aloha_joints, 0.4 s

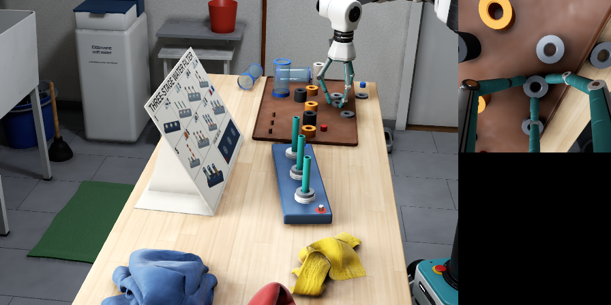R joints 98 97 -98 124 -94 85 53, 339 -400 835, 0 0 -100, -90 43 0, 37, tips 0 -23 199, 23 13 199, -22 13 199. Torso joints 277. Base. Camera 1021 1438 1642, -16 -88 -46, -98 18 0
[1.709, 1.685, -1.709, 2.160, -1.638, 1.490, 0.925, 0.21, 0.000, -0.023, 0.199, 0.023, 0.013, 0.199, -0.022, 0.013, 0.199, 0.277, 0.000, 0.000, 0.000]

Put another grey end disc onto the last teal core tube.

[1.742, 1.648, -1.648, 2.167, -1.588, 1.570, 0.966, 0.13, 0.000, -0.017, 0.197, 0.015, 0.008, 0.197, -0.014, 0.007, 0.197, 0.277, 0.000, 0.000, 0.000]
